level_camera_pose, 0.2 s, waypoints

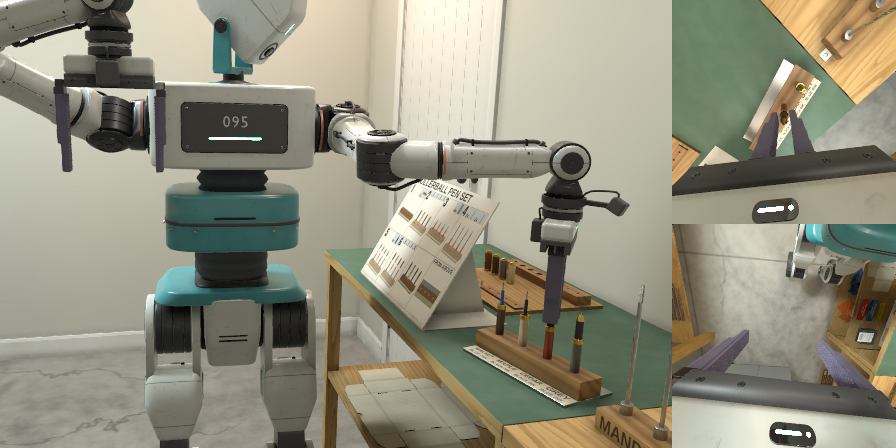R -347 135 1039, 0 100 0, 98 0 20, 128. L 377 367 1058, 0 100 0, -41 0 -91, 21. Base. Camera 486, 1 21 98, 100 -3 0
R413534510500600500598500520128 L594592514500600500459500409021 B500500500

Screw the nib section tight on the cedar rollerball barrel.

L594592514500600500459500409000
